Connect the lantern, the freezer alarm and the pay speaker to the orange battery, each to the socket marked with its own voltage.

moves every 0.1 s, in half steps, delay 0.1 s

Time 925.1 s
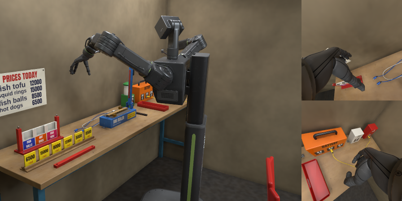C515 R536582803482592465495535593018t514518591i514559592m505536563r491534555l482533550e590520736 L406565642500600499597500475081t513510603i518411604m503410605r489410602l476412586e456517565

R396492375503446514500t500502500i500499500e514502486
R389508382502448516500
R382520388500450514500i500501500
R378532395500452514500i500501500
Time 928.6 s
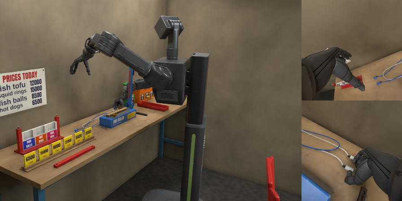C515 R449649735502589455410521538014t514521591i514558591m505536563r491534555l482533550e543589758 L406565642500600500597500475081t513510603i518411604m503410605r489410602l476412586e456517565

hold
hold
hold
hold
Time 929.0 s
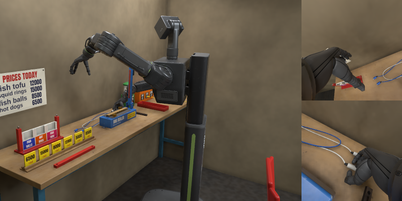C515 R450653735501589455410521538014t514521591i514558591m505536563r491534555l482533550e543591757 L406565642500600500597500475081t513510603i518411604m503410605r489410602l476412586e456517565

hold
R501500498
hold
R501502498
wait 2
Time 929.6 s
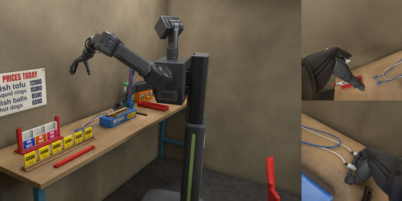C515 R450653735501589455410521538014t514521591i514558591m505536563r491534555l482533550e543591757 L406565642500600500597500475081t513510603i518411604m503410605r489410602l476412586e456517565

hold
hold
Rt501504500i500496501
hold
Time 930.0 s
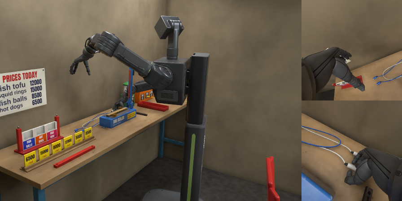C515 R449653735501589455410520538013t514521591i514557591m505536562r491534555l482533550e543591757 L406565642500600500597500475081t513510603i518411604m503410605r489410602l476412586e456517565

Ri501496501
R502502497t500503500i500495500
Ri501495500
Rt500502500i500495500
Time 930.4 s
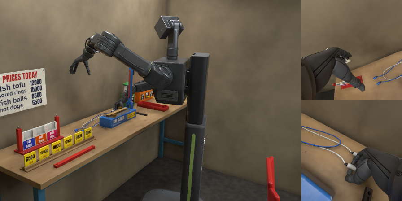C515 R449653735501589455410521538007t515525591i515553592m505536562r491534555l482533550e543591757 L406565642500600500597500475081t513510603i518411604m503410605r489410602l476412586e456517565

Rt500502500i501495500
Rt500503500i499500500
Rt500501499i500498499
Rt501504497i501495497m500500498r500500498l501500498
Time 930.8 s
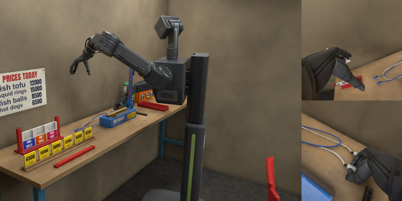C515 R449653735501589455410521538003t515527591i515549592m505536562r491534555l482533550e543591757 L406565642500600500597500475081t513510603i518411604m503410605r489410602l476412586e456517565

Rt501507496i502492496m500500497
R501500498t500505497i501494497r500500498
R501502498t500504498i500496498m500500497r500500498l501500498
Rt500503499i500496499r500500498
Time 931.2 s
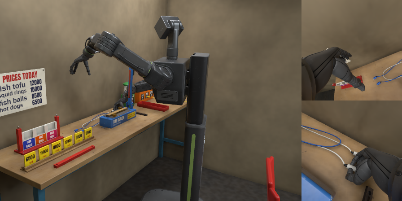C515 R450653735501589455410521538002t515527590i516548591m505536560r492534554l482533548e543591757 L406565642500600500597500475081t513510603i518411604m503410605r489410602l476412586e456517565

Rt500504499m500500497r500500498l500500498
Ri501495498r500500498l500500498
Rt501506498m500500497r500500498
Rt501507497i501494497r500500498l500500498
Rt501508497i501493497m500500498r500500498l500501498
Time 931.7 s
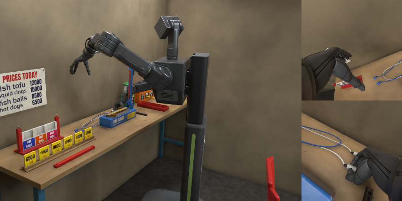C515 R449653735501589455410520538002t515527590i516547591m505536555r492534550l482533545e543591757 L406565642500600500597500475081t513510603i518411604m503410605r489410602l476412586e456517565

Rt500509496i501493496m500501498r500501498
hold
Rr500501499l500501499
R503500499r500501499
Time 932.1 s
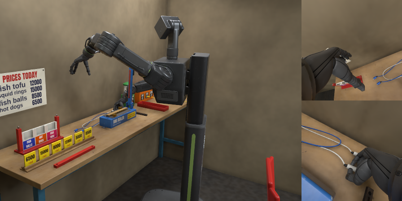C515 R449653735501589455410520538003t515527590i515547591m505537553r492535548l482534543e543591757 L406565642500600500597500475081t513510603i518411604m503410605r489410602l476412586e456517565

R504478501
R507450500500496500500
R514412504500488500500t501507497r500501499l500501500
R528388512500478500500t501506498i501494497
R550382522501460498500t501507497
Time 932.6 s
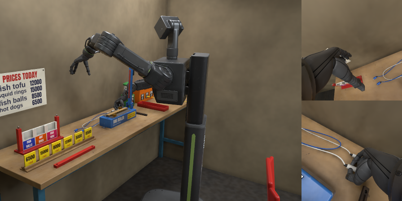C515 R451645735503589455409521535003t515527590i515547591m505537553r492536547l482535543e545585760 L406565642500600499597500475081t513510603i518411604m503410605r489410602l476412586e456517565

R573390532499442497500t501508497i502493496
R588412537498428499500t501508496i502492495
R596436540497420501500
R600460541497418501500
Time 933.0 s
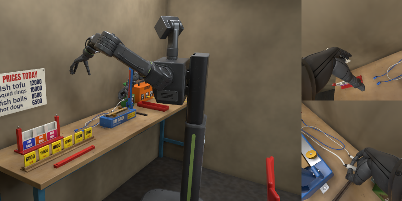C515 R461629740515590458403521510003t515527590i517548592m505537553r492536547l482535543e551573763 L406565642500600500597500475081t513510603i518411604m503410605r489410602l476412586e456517565

R600480541497416501500
R600500541498416499500
R600520541498418499500
R591548537498426499500
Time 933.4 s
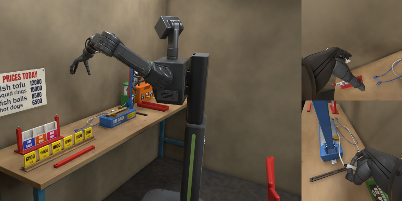C515 R478625747532589469409521465003t515527590i517548592m505537553r492536547l482535543e556562764 L406565642500600500597500475081t513510603i518411604m503410605r489410602l476412586e456517565

R579570529498438499500
R553574518500458500500
R531564508501476498500
R513542502
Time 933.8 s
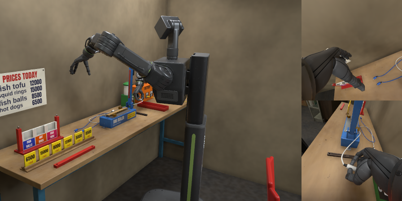C515 R491634753542589482428520434003t515527590i517548592m505537553r492536547l482535543e556565763 L406565642500600500597500475081t513510603i518411604m503410605r489410602l476412586e456517565

R507524500t500505498i500494497
Rt500503499i499496498
R504504498m500500501r500500501l500499501
hold
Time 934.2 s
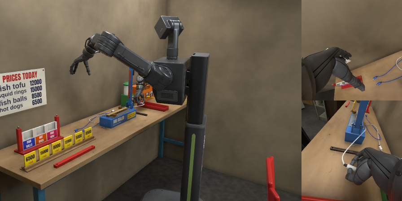C515 R493640754543589484431521431003t515527590i516548592m505537553r492536547l482535543e555568763 L406565642500600500597500475081t513510603i518411604m503410605r489410602l476412586e456517565

hold
R501498498
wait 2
R512512493
R521528490501498503500
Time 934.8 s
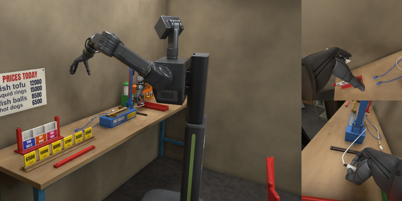C515 R493641754543589484431521431003t515527591i515548592m505537554r492536548l481535544e555568763 L406565642500600500597500475081t513510603i518411604m503410605r489410602l476412586e456517565

R532546485
R534554484
R528552487
R517542492t500503499i501497499m500500501r500499501
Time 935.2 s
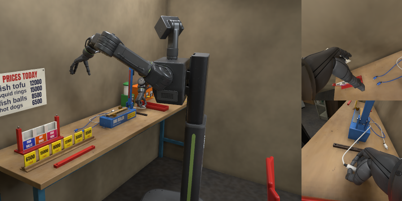C515 R497647752542589485431521430003t515527591i515548592m505537554r492536548l481535544e556568763 L406565642500600500597500475081t513510603i518411604m503410605r489410602l476412586e456517565

R509526497t500501500i500499500r500500501
Rt500499500i500501500m500500499r500501500
Rt500499500i500501500m500500499r500501499
Rt500498499i500502499
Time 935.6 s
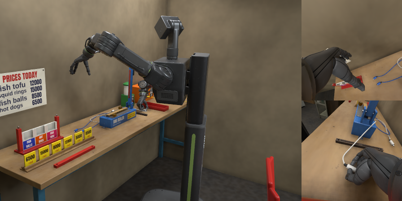C515 R499653751542589485431521430004t515526591i515548592m505537554r492536548l481534544e556570763 L406565642500600500597500475081t513510603i518411604m503410605r489410602l476412586e456517565

Rt500497500i500503500
Rt500494500i499507500m500500502r500499501l500500501
Rt499493500i499510500m500499505r499500503
Rt499496500i499508500m500500505r500498504l501498503
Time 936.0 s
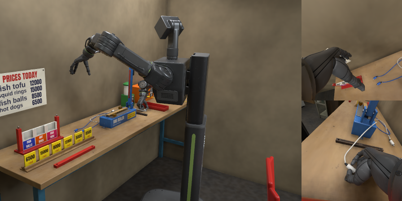C515 R499653751542589485431521430011t515522591i515553592m505537554r492536548l481534544e556570763 L406565642500600500597500475081t513510603i518411604m503410605r489410602l476412586e456517565

Ri499507500m500500505r500500503l501498503
Ri499505500m500500504r500498504l500500502
Rl500500501
R501498498i499503501m500500502r500499503l500500501
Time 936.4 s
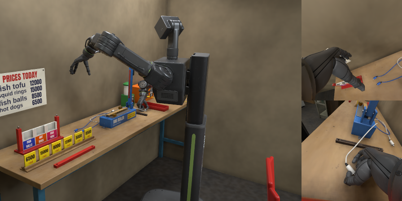C515 R499653751542589485431521430017t514519591i514560591m505537560r492535552l482533547e556570763 L406565642500600500597500475081t513510603i518411604m503410605r489410602l476412586e456517565

R501484498l501499502
R501466498
R502448497i500500501
R502440497i500498500l500500501
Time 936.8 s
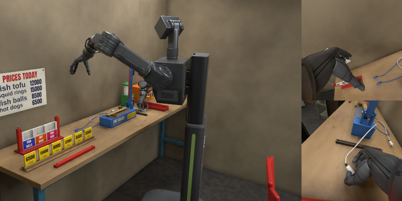C515 R499650752542589485431521430018t514519591i514562592m505537562r492534555l482532549e556566763 L406565642500600499597500475081t513510603i518411604m503410605r489410602l476412586e456517565

R502444497
R502456497
R501472498
R501486498
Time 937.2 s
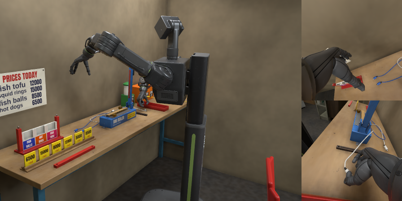C515 R499642751542590485431521430018t514519591i514560592m505537562r492534555l482532550e557561763 L406565642500600500597500475081t513510603i518411604m503410605r489410602l476412586e456517565

hold
hold
hold
R501476498t500501499i500498499
R497450498502502501500t500504499i501495499m500500499r500500499l500501499
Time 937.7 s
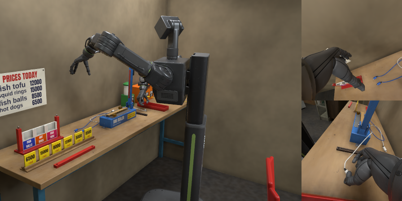C515 R499640751542589485431521430017t514519591i514560592m505537562r492534555l482532550e557560763 L406565642500600499597500475081t513510603i518411604m503410605r489410602l476412586e456517565

R488416497501508503500t500501499i500498499m501500500r500499500l500501500
R474394495499516504500t500500501i500501500m500500501l500500501
R448386492498530506500t500499501m500500501r500500501
R423394489499544509500i500501501
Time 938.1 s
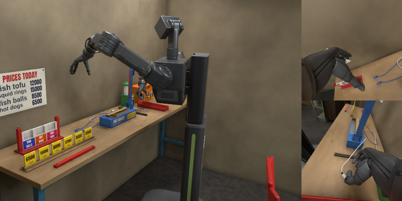C515 R496627751540590483427520434015t514520590i514558591m505537562r492533555l482533550e559552763 L406565642500600499597500475081t513510603i518411604m503410605r489410602l476412586e456517565

R396416486498558513500
R379442484500568514500
R368470482503574517500
R364494481505576518500
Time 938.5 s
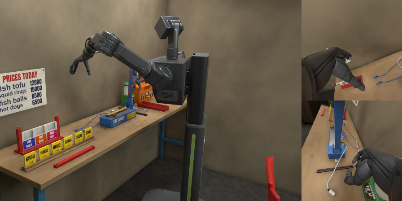C515 R475613748524593471407514466015t514520591i514559592m505537563r492534556l482533550e558553763 L406565642500600499597500475081t513510603i518411604m503410605r489410602l476412586e456517565

R364516481507576519500
R365534479507576519500e438636492
R372558479508572517500e427628483
R382576479510566514500e422620472
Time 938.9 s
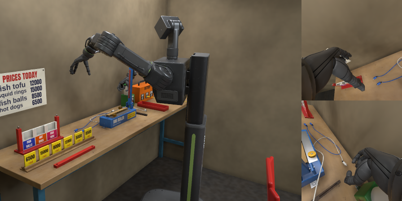C515 R453618746503595469401506509015t514520591i514559592m505537563r492534556l482533550e549575763 L406565642500600499597500475081t513510603i518411604m503410605r489410602l476412586e456517565

R407592481509550511500
R435598483509536508500
R463586490506522506500
R486568493
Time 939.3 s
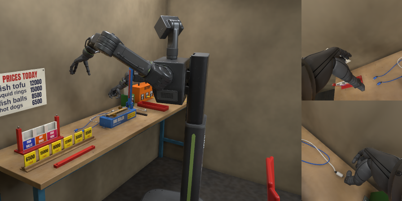C515 R439633744491596473406501533015t514520591i514559592m505537563r492534556l482533550e540590757 L406565642500600499597500475081t513510603i518411604m503410605r489410602l476412586e456517565

R495542497
R499526497
hold
hold
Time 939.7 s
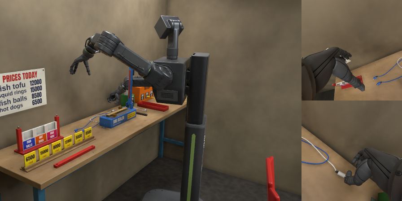C515 R438639744490596474406500535015t514520591i514559592m505537563r492534556l482533550e539593756 L406565642500600500597500475081t513510603i518411604m503410605r489410602l476412586e456517565

R502500497
hold
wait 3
R503516492t500501500i500499500
R506534484500498500500
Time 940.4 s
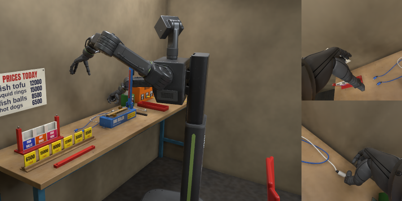C515 R438639743490596474406500535015t514520591i514559592m505537563r492534556l482533550e539593756 L406565642500600500597500475081t513510603i518411604m503410605r489410602l476412586e456517565

R506554480500496500500
R506562480
R506558484
R503544488503498499500
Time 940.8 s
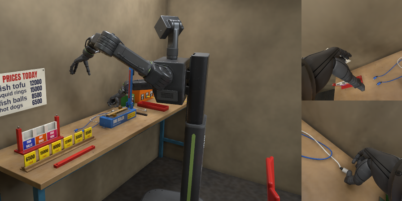C515 R439648741491596474406500533014t514521591i514558592m505537563r492534556l482533550e539598753 L406565642500600500597500475081t513510603i518411604m503410605r489410602l476412586e456517565

R503526495
hold
R501502498
hold
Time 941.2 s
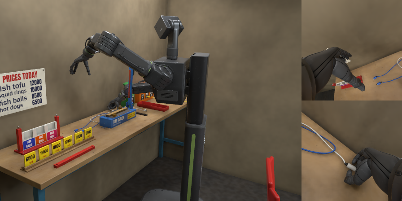C515 R439653740491596475405500532014t514521591i514558592m505537563r492534556l482533550e539599752 L406565642500600500597500475081t513510603i518411604m503410605r489410602l476412586e456517565

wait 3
R501500498
R501502498
R501504498
R503504499
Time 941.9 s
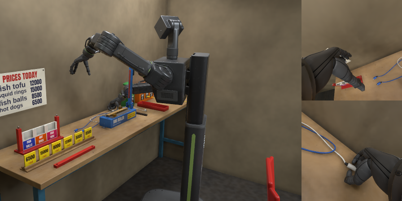C515 R439653740491596475405500532014t514521591i514558592m505537563r492534556l482533550e539599752 L406565642500600500597500475081t513510603i518411604m503410605r489410602l476412586e456517565

R503504499
hold
R501504498
Rt500504500i500495500
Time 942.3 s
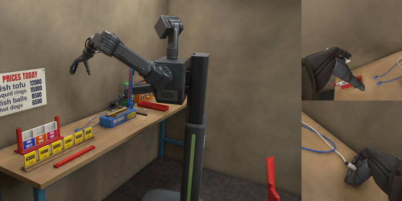C515 R439654740491596475405500532014t514521591i514558592m505537562r492534556l482533550e539600752 L406565642500600500597500475081t513510603i518411604m503410605r489410602l476412586e456517565

hold
R501502498i500495500
Rt500503500i501495500
Ri501495500
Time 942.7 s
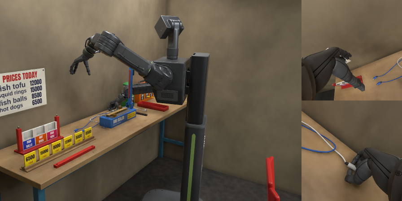C515 R439654740491596475405500532009t515524591i515554592m505537562r492534556l482533550e539600752 L406565642500600500597500475081t513510603i518411604m503410605r489410602l476412586e456517565

Rt500502500i501495500
Rt500502500i500500499
Rt500499500i500499500
Rt500501499i500496498r500500499l500500499
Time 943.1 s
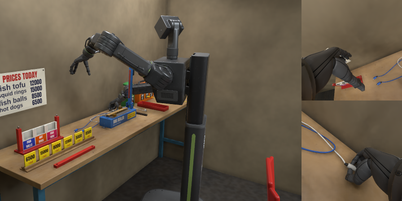C515 R439654740491596475405500532004t515526591i515550592m505537562r492534556l482533550e539600752 L406565642500600500597500475081t513510603i518411604m503410605r489410602l476412586e456517565

Rt500504498i501492497m500500498r500500497l501500498
Rt501507496i502491495m500500497
Rt501507497l501500498
Rt501508497i501492496m500500497r500500498l501500498
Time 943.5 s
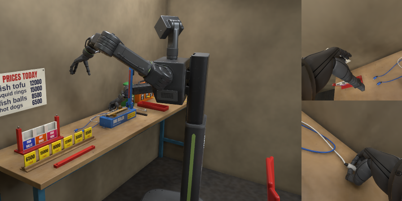C515 R439654740491596475405500532003t515527590i516548591m505537560r492534554l482533549e539600752 L406565642500600500597500475081t513510603i518411604m503410605r489410602l476412586e456517565

Rt500505499i500495499r500500498
R501500498t500503500i500497500m500500497r500500498l500500498
R501502498t500504499i501496499r500500498l500500498
Rt500505498i501495497m500500498r500500498
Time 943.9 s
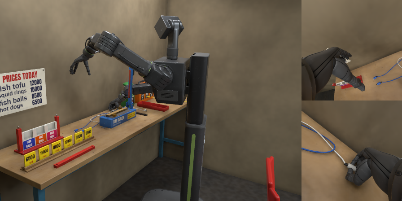C515 R439654740491596475405500532003t515527590i515547592m505537557r492534551l483533547e539600752 L406565642500600500597500475081t513510603i518411604m503410605r489410602l476412586e456517565

Rt501506498i501494497m500500498r500500498l500501498
Rt501507497r500501498
Ri501493496m500501498
Rt500508497i501492496l500501499
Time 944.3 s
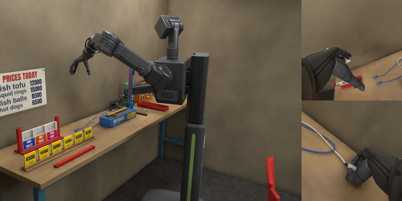C515 R439654740491596475405500532003t515527590i516547591m505537554r492534549l482534544e539600752 L406565642500600500597500475081t513510603i518411604m503410605r489410602l476412586e456517565

Rr499501499
hold
Rl500501499
R504498498
R504478498
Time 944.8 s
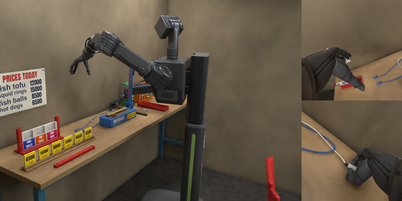C515 R439654740491596475405500532003t515527590i515547591m505538553r491535548l482535543e539600752 L406565642500600500597500475081t513510603i518411604m503410605r489410602l476412586e456517565

R504452498t501508497r500501499
R506416502499498502500t501507498i501494497
R511388502499494502500t501504499i501496498
R517368507500488500500t501503499
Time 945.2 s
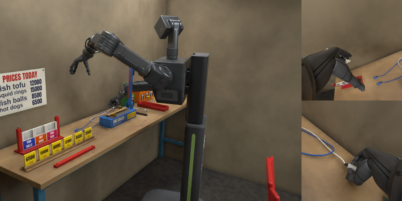C515 R440643740491596474405499532003t514527590i515548592m505538553r491536547l482535543e540595755 L406565642500600500597500475081t513510603i518411604m503410605r489410602l476412586e456517565

R528360509500482500500t501505498
R540356515500476500500i501494497
R554360519498468499500t500507497
R569370527498456499500i501493496
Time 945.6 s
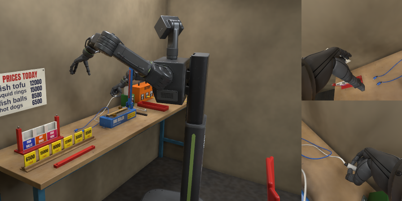C515 R445620743494596474402499520003t515527590i515548592m505538553r491536547l482535543e545581761 L406565642500600500597500475081t513510603i518411604m503410605r489410602l476412586e456517565

R586384533498446499500t501508496i502492495
R601408539498434499500
R612432541498428499500t501509497i501491496e559352498
R611466543499428502500e544380491
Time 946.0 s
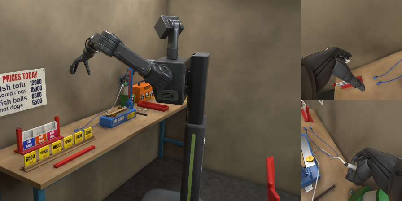C515 R459605748503596473400501491003t515527590i517547591m505538553r491536547l482535543e554565764 L406565642500600500597500475081t513510603i518411604m503410605r489410602l476412586e456517565

R603494540499434502500e529420488
R584514532498446503500
R565524524497460501500
R540518515498474499500
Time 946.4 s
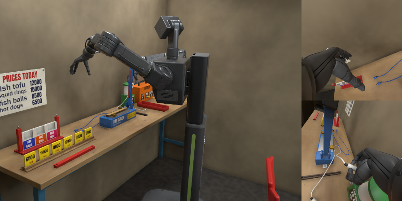C515 R475604754511596475410499456003t514527590i515547592m505538553r491536547l482535543e560547762 L406565642500600500597500475081t513510603i518411604m503410605r489410602l476412586e456517565

hold
Rt501506497i501493496
Rt501504498i501495497
Rm500500501r500500501l500500501
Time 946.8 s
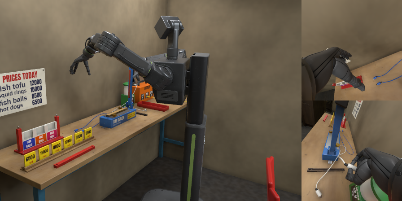C515 R479606756514596476414499449003t514527590i515547592m505538553r491536547l482535543e561547762 L406565642500600500597500475081t513510603i518411604m503410605r489410602l476412586e456517565

hold
Rl500499501
hold
B499497500
B496488500
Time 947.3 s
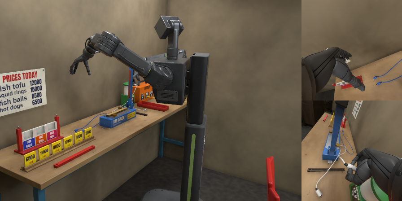C515 R479606756514596476414500449003t515527590i515547592m505538554r491536548l481534544e561547762 L406565642500600500597500475081t513510603i518411604m503410605r489410602l476412586e456517565

B493475499
B489462498
B486452498
B484446498
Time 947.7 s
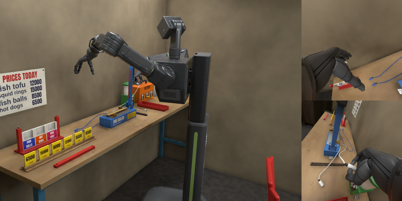C515 R486606768514596476414500449003t515527590i515547592m505538554r491536548l481534544e569547774 L413565655500600500597500475081t513510603i518411604m503410605r489410602l476412586e464517578

B483443498
B483443498
B484446498
B486453498
